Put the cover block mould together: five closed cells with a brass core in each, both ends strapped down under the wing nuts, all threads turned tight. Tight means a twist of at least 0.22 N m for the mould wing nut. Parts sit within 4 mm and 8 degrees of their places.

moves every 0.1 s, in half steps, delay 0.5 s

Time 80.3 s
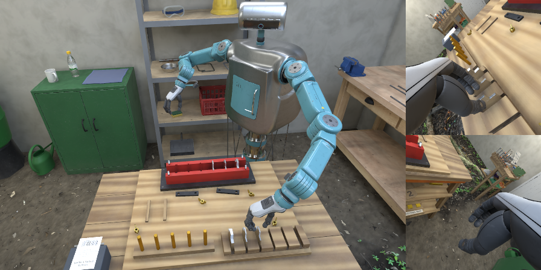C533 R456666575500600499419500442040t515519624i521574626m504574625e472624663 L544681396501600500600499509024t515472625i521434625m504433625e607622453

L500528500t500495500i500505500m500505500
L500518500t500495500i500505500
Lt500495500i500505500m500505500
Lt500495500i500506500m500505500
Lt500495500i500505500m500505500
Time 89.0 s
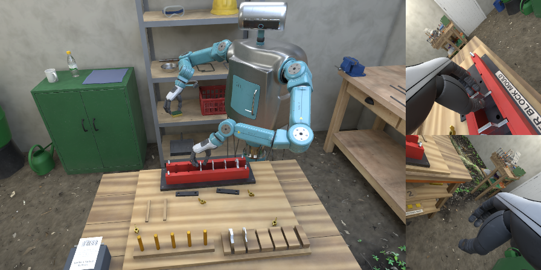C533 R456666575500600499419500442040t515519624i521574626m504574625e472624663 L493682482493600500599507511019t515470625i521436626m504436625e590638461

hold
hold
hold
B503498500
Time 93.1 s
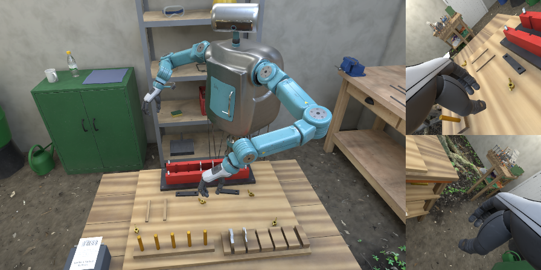C533 R427666572500600499418500442040t515519624i521574626m504574625e443624660 L508675424497600500599503510024t515473625i521433626m504433625e598613452

L558514432e480510493
L540516451
L521520474
L509514490
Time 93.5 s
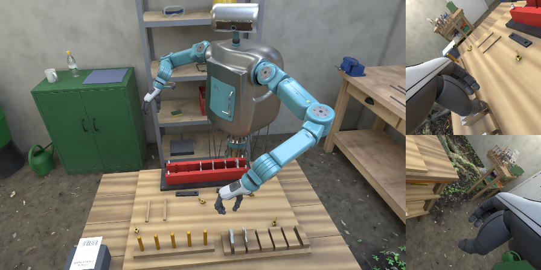C533 R427666572500600499418500442040t515519624i521574626m504574625e443624660 L523677406498600501600502509024t515473625i521433626m504433625e599614452

hold
hold
L500500500
L502504499t500495500i500505500m500503500
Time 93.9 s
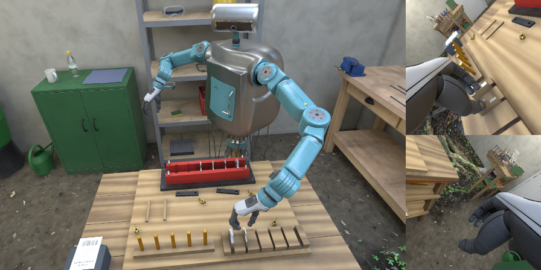C533 R427666572500600499418500442040t515519624i521574626m504574625e443624660 L532681395499600500600501509024t515473625i521433626m504433625e595616451

L502514499t500493500i500508500m500505500
L499526498502498499500t500493500m500505500
L497530499t500494499i500508499m500506499
L498528501t500494499i500508499m500506499
L500518500t500495500i500507500m500505500
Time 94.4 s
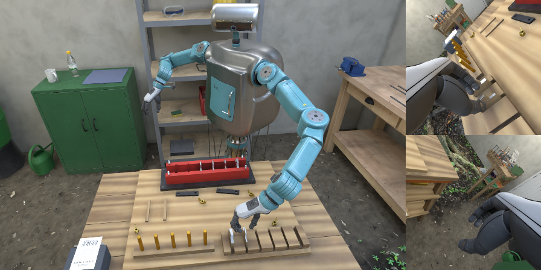C533 R427666572500600499418500442040t515519624i521574626m504574625e443624660 L532681395500600500600500509024t515473625i521434626m504433625e594617451

Lt500496500i500505500m500504501
Lt500502500i500501499m500504500
Lm500505500
Lt501494498i500506498m500501499
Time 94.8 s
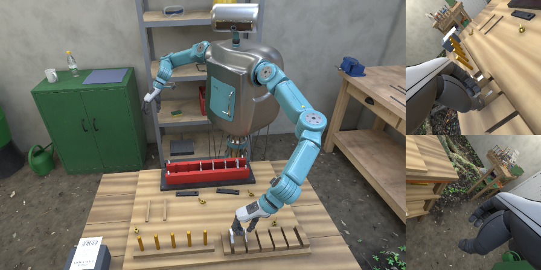C533 R427666572500600499418500442040t515519624i521574626m504574625e443624660 L532686395500600501600500509010t515466625i521442626m504439625e593619451

Lt501487496i500509498m500500499
Lt502482494i499512496m501501498
Lt502483494i498513495m501503498
L500496500
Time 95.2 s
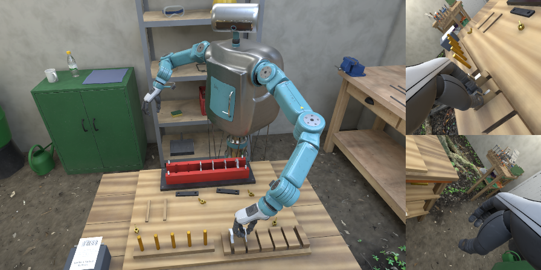C533 R427666572500600499418500442040t515519624i521574626m504574625e443624660 L532688395500600500600500510003t515463625i521446626m504445626e592620451

L502488499
L502470499t502484495
L498456505
L483450527
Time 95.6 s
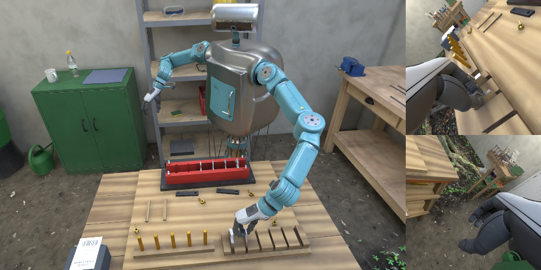C533 R427666572500600499418500442040t515519624i521574626m504574625e443624660 L532688395500600500600500510001t515462624i522448626m504445625e592620451

L466452553
L453464574
L445480586500500500500
L442488589
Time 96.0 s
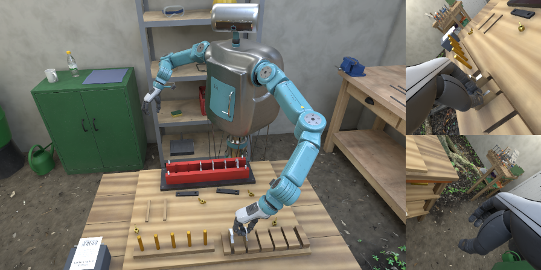C533 R427666572500600499418500442040t515519624i521574626m504574625e443624660 L532685395500600501600500510000t515462624i520448626m505446624e593619451

L443490591
L443488591
L441488592
L440488590
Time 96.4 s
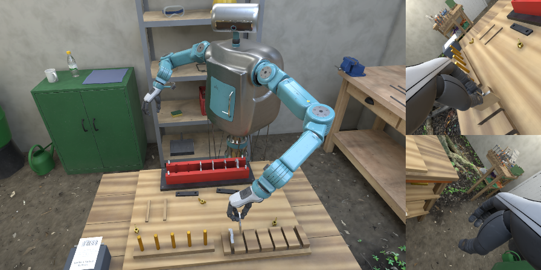C533 R427666572500600499418500442040t515519624i521574626m504574625e443624660 L525676407501600500600499510000t514462624i520448626m505445625e601611452

L442488589e475516493
L442488589e468520492
L442488589e459526491
L443490591
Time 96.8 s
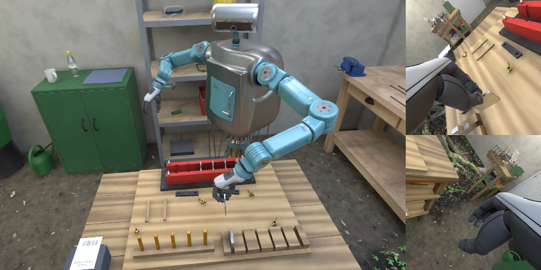C533 R427666572500600499418500442040t515519624i521574626m504574625e443624660 L513674426501600500600499510000t514462624i520448626m505445625e601610452

L442490589
L442494589
L442498589t504485494i500514494m500503499
L447502585500502500500
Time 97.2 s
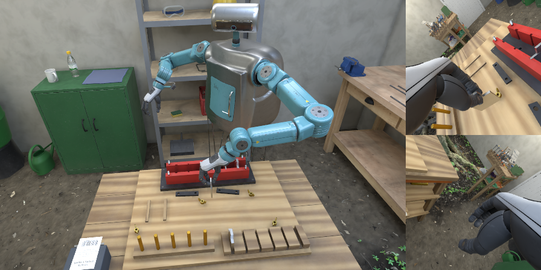C533 R427666572500600499418500442040t515519624i521574626m504574625e443624660 L500671445500600500600500510000t514462624i520448626m505445625e595615451

L452504577
L463502557t504484495i497511496
L476500536
L490500517
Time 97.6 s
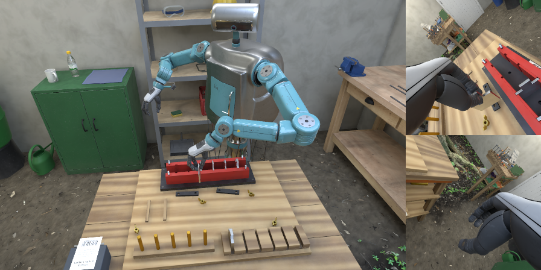C533 R427666572500600499418500442040t515519624i521574626m504574625e443624660 L488670465500600500600500510000t514462624i520448626m505445625e581624450

hold
L500500500
hold
L500502500500498500500
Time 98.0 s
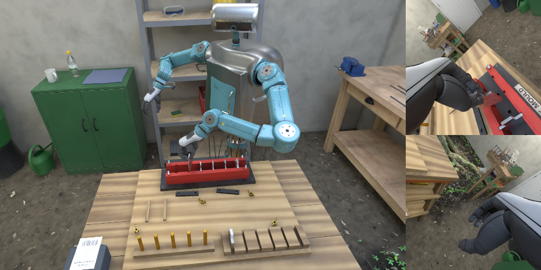C533 R427666572500600499418500442040t515519624i521574626m504574625e443624660 L480670478500600500600500509001t515462624i523449626m505444625e571630452

L500504500501488502500
L500506500500480504500
L500508500499476507500
L498508501499478507500
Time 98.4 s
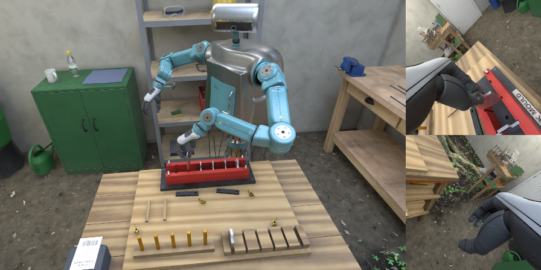C533 R427666572500600499418500442040t515519624i521574626m504574625e443624660 L479670480500600500600500509001t515462625i522449626m505444625e569631453

L496506502499482503500
L496504500498488501500
L502504499500502500500i498512495
L508502499500514500500
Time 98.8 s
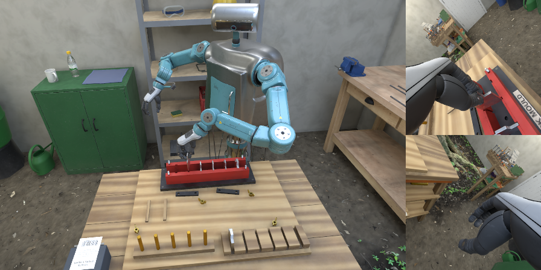C533 R427666572500600499418500442040t515519624i521574626m504574625e443624660 L478671480498600500598502519001t515462625i522449626m505444625e569634454

L504502498500514500500
L496502500500504500500
L498502501500492500500
L504502500500482500500
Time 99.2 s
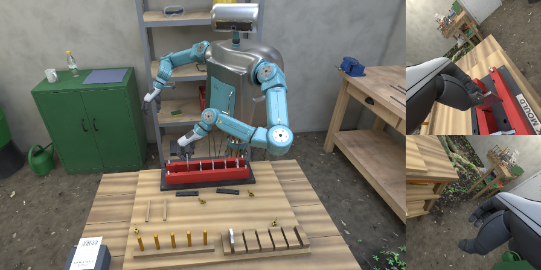C533 R427666572500600499418500442040t515519624i521574626m504574625e443624660 L478673480496600499595504529001t515462625i522449626m505444625e568636455

L502502499500486500500t505484494i498513494
L495502498500496500500
L498500501500510500500
L505498502500518500500e513482490
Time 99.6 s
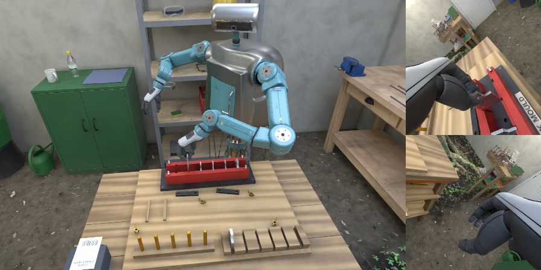C533 R427666572500600499418500442040t515519624i521574626m504574625e443624660 L478673480496600499597504523001t515462625i522449626m505445625e570635454

L502498499500514500500
L493500499
L494504500500496500500
L501504502500490500500
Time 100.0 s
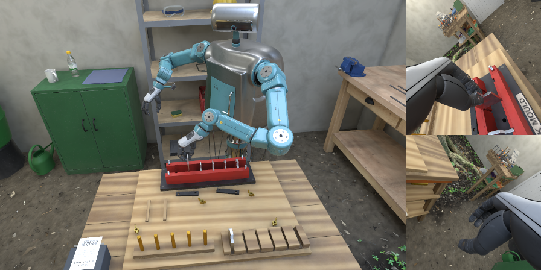C533 R427666572500600499418500442040t515519624i521574626m504574625e443624660 L478674480496600499595504530001t514462625i520449626m505444625e569636455

L504502500
hold
hold
hold
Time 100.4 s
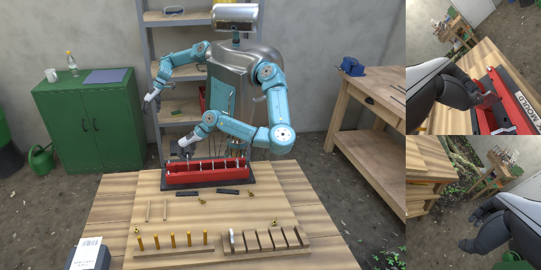C533 R427666572500600499418500442040t515519624i521574626m504574625e443624660 L478674480496600499597504522001t515462624i520448626m505444625e570634454

L500516500
L500534500
L500544500
L500542500
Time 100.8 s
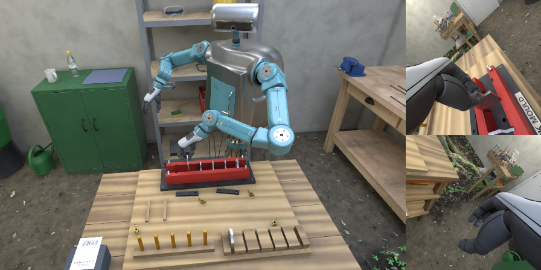C533 R427666572500600499418500442040t515519624i521574626m504574625e443624660 L478674480496600499596504526001t515462624i520448626m505444625e569635455

L500536500
L500526500
L500514500
hold
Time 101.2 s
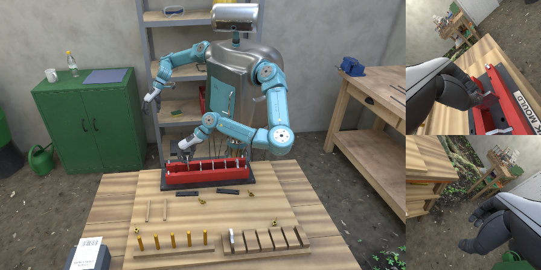C533 R427666572500600499418500442040t515519624i521574626m504574625e443624660 L478678480496600499596504526001t515462624i520448626m505444625e570636455

hold
L500502500t503492498i500507498m500501500
L500500500t500499500i500499500m500500501
Lt500501500m500499500
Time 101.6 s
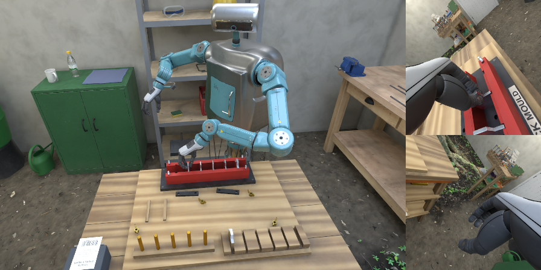C533 R427666572500600499418500442040t515519624i521574626m504574625e443624660 L478685480496600499596504526001t515462624i520449626m505445625e571639457

Lt500501500i500498500m500498500
Lt501501499i500494501m500497499
Lt501501499i500494500m500497500
Lt501507499i500489498m500492499
L501498497t501512500i500482499m500488500
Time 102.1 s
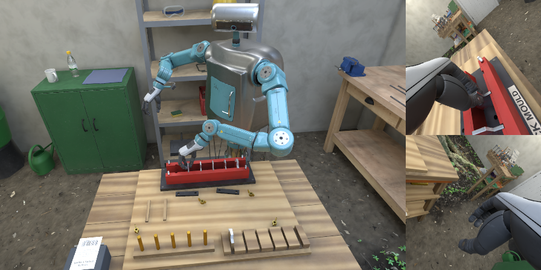C533 R427666572500600499418500442040t515519624i521574626m504574625e443624660 L478685480496600499596504526002t514464625i520448626m504444626e571639457

L504484490t500509500i501486499m500491500
L511472476t500504500
L526474448500502500500i501499500
L539484423502504499500
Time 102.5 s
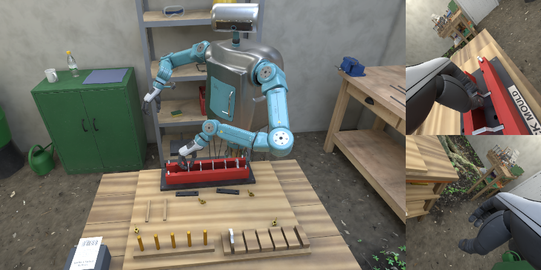C533 R427666572500600499418500442040t515519624i521574626m504574625e443624660 L478685480496600499596504526007t514465624i520446627m504441625e571640457

L546494407501506497500
L548496402499506498500
L548496402500506500500
L548496402502506499500
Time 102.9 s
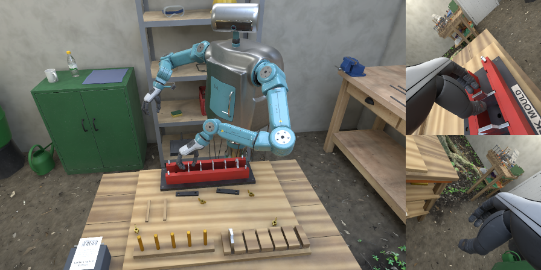C533 R427666572500600499418500442040t515519624i521574626m504574625e443624660 L479683478496600499596504526029t515475624i521431625m504431625e573637456

L550496401501506497500
L550496401499506498500
L548496404499506498500
L548496404499506498500
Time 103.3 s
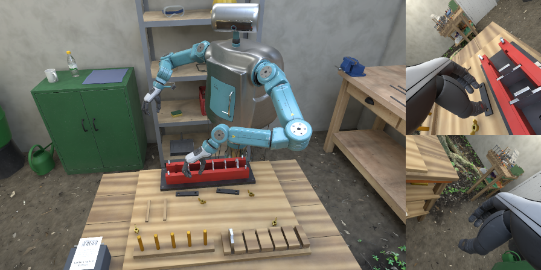C533 R427666572500600499418500442040t515519624i521574626m504574625e443624660 L488680460497600499597503522029t515475624i521431625m504431625e585627452

L548498402499506498500
L548498402499506498500
L548496404501506497500
L547498406501506497500e478504494
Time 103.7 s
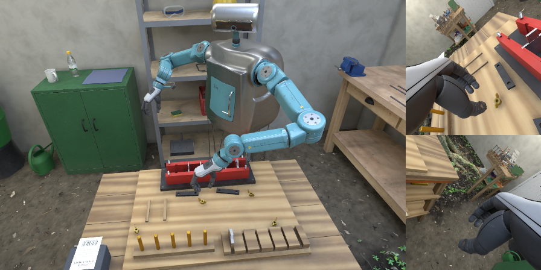C533 R427666572500600499418500442040t515519624i521574626m504574625e443624660 L498680439498600500598502518029t515475624i521431625m504431625e593618451

L544502410499506498500
L539506416
L529514440499504498500
L519518464
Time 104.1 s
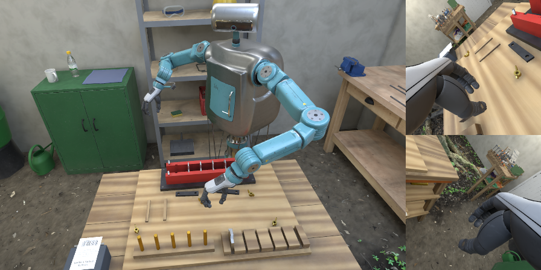C533 R427666572500600499418500442040t515519624i521574626m504574625e443624660 L510679415499600500599501514029t515475624i521431625m504431625e594616451

L510512483
hold
hold
hold
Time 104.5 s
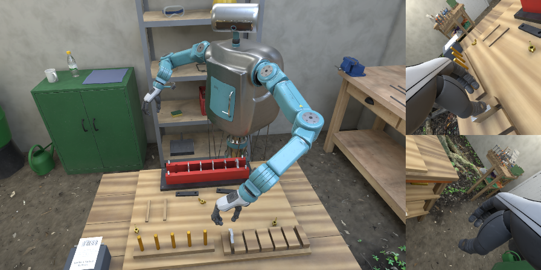C533 R427666572500600499418500442040t515519624i521574626m504574625e443624660 L518679397500600501599500510029t515475624i521431625m504431625e586619450

L500514500t500495500i500504500m500505500
L500528500498500501500
L498532501i500504500m500505500
L500528500t500496500i500504500m500505500
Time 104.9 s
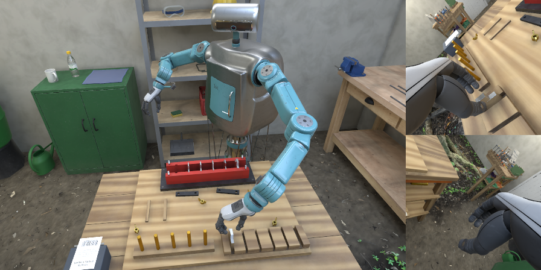C533 R427666572500600499418500442040t515519624i521574626m504574625e443624660 L520681394501600500600499509029t515475624i521431625m504431625e584620449

L500518500i500504500m500505500
Lt500497500i500504500m500505500
Lt500496500i500504500m500505500
Lt500496500i500504500m500505500
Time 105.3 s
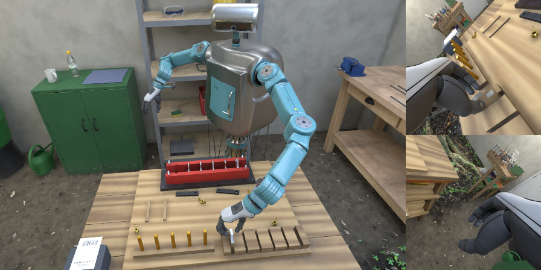C533 R427666572500600499418500442040t515519624i521574626m504574625e443624660 L520685394500600500600500509021t515471624i521435625m504435625e583621450

Lt500496500i500504500m500505500
Lt500501500i500505500m500501500
L500502500t500501500i500505500m500500499
Lt500496499i500501500m500503499
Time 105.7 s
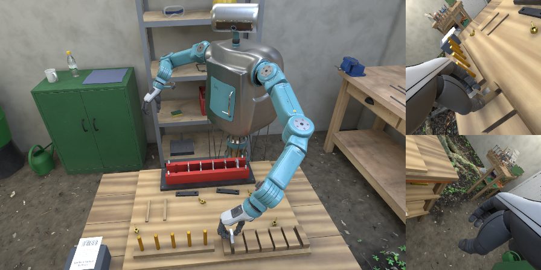C533 R427666572500600499418500442040t515519624i521574626m504574625e443624660 L520688394500600500600500509012t515467624i521440625m504441625e582623450

L500496500t501488497i499503498m500505498
L500486500t502483495i499506497m500506498
L500470500i499508497m500506497
L498454505t501485495m500507497
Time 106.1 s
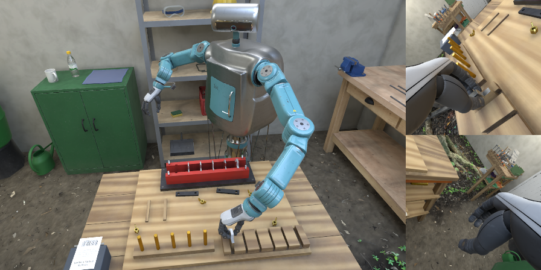C533 R427666572500600499418500442040t515519624i521574626m504574625e443624660 L520688394500600499600500509008t515467625i521443626m504443626e582623450

L483446527t501486495
L464450554
L449464576i500509496
L442478585e522480501
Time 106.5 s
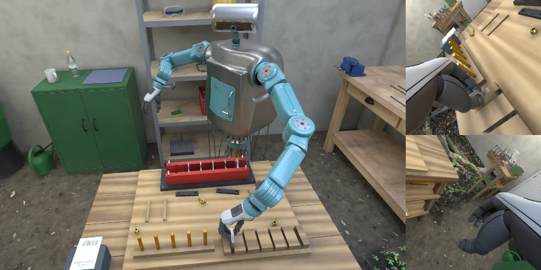C533 R427666572500600499418500442040t515519624i521574626m504574625e443624660 L520686394500600500600500509005t515464624i521444625m504444626e583622450

L440488590
L440488590
L440488590
L440486590
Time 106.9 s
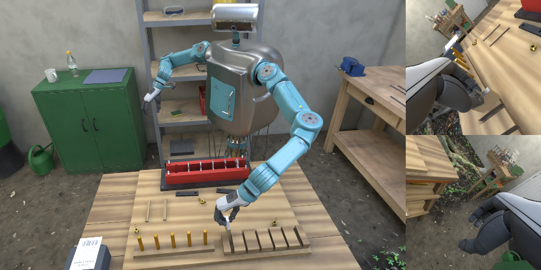C533 R427666572500600499418500442040t515519624i521574626m504574625e443624660 L514676403500600499600500509005t515464624i521444625m504444626e590617450

L440486590
L440488590
L440488590
L440488590
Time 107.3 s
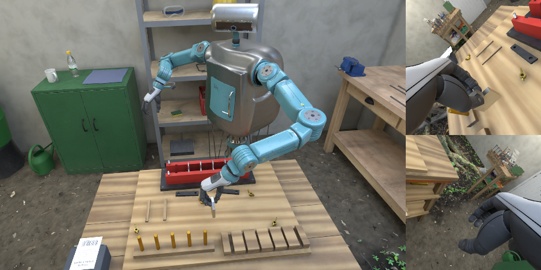C533 R427666572500600499418500442040t515519624i521574626m504574625e443624660 L501674423501600499600500509005t515464624i522444625m504444626e591616450

L440488590e447520498
L440490590e442520501
L440492588501502502500
L441498588
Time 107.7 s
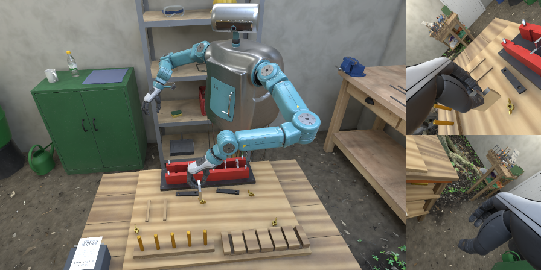C533 R427666572500600499418500442040t515519624i521574626m504574625e443624660 L489672442500600499600500509005t515464624i522444625m504444626e584619449

L444502584
L450502577
L464502559
L476500536
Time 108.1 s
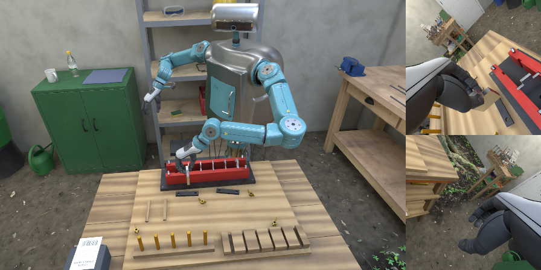C533 R427666572500600499418500442040t515519624i521574626m504574625e443624660 L478670459500600499600500509005t515464624i522444625m504444626e575623449

L488500518t500486495i499508497m501508496
hold
hold
hold
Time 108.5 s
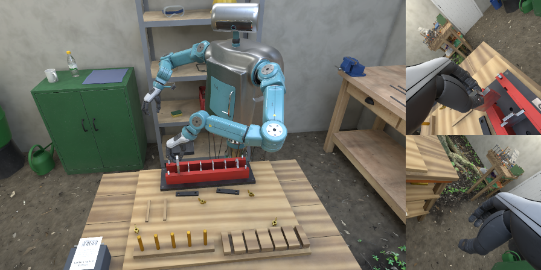C533 R426666572500600499418500442040t515519624i521574626m504574625e443624660 L466670477500600499600500508005t515464624i522444625m504444626e559630453

hold
L502506499497504499500
L500512500493508499500
L498510501495502498500
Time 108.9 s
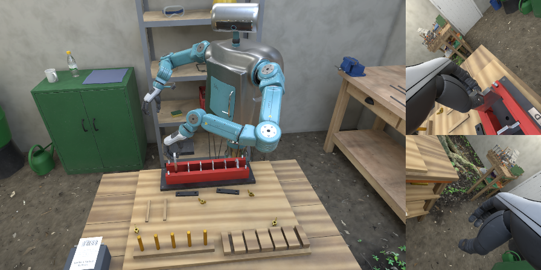C533 R427666572500600499418500442040t515519624i521574626m504574625e443624660 L465670479500600500600500508005t515464624i521444625m505444626e556631454

L496504502497496499500
L502502499500504500500
L507502501500514500500
L502500499500512500500
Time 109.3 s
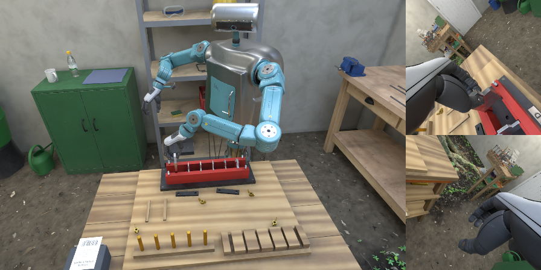C533 R427666572500600499418500442040t515519624i521574626m504574625e443624660 L465672479500600498600500507005t515464624i521444625m505444626e556631454

L496498500
L498498501500492500500
L504500500500484500500
L502500499500486500500
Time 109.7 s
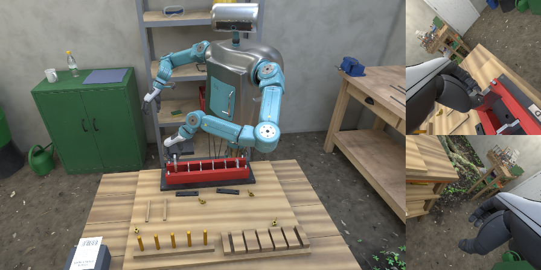C533 R427666572500600499418500442040t515519624i521574626m504574625e443624660 L465673479501600496600500502005t515464624i521444625m505444626e557631454

L496498500500496500500
L498498501500508500500
L505500502500518500500
L502500499500514500500
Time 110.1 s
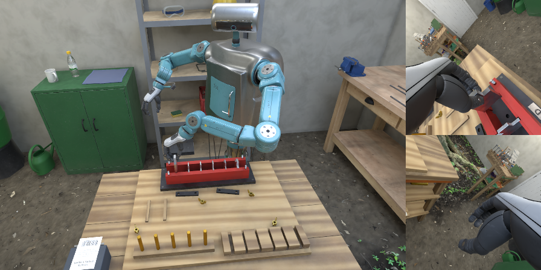C533 R426666572500600499418500442040t515519624i521574626m504574625e443624660 L465673479501600496600499506005t515464624i521444625m505444626e556631454

L495500498e497492497
L496502500500496500500
L501504502500490500500
hold
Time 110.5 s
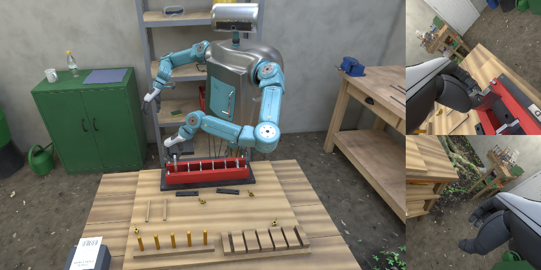C533 R426666572500600499418500442040t515519624i521574626m504574625e443624660 L465673479501600497600499504005t515464624i521444625m505444626e556632455

hold
L502498499
hold
L500500500
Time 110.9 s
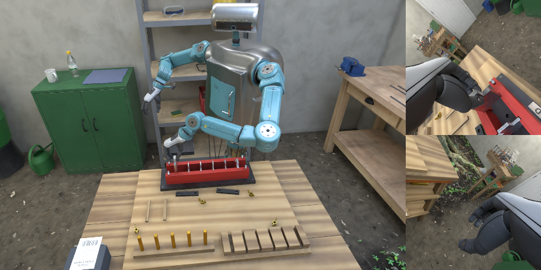C533 R426666572500600499418500442040t515519624i521574626m504574625e443624660 L464674479501600497600499502005t515464624i521444625m505445626e556630454

L500514500
L500530500
L500542500
L500542500
